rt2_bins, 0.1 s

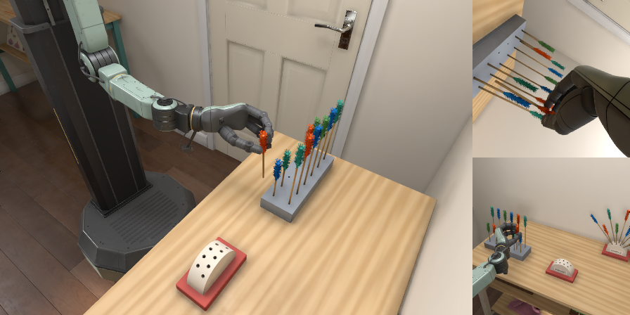R 654 95 975, 99 -6 -11, 8 99 11, 12, tips 20 39 149, 27 70 150, 5 70 150, -16 70 146. Base. Camera 1019 -400 1492, -50 54 -68, 73 68 1

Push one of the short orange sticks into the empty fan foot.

0 131 110 130 134 129 126 255 128 128 128 128 128 128 128 128 128 128 128 128 128 128 128
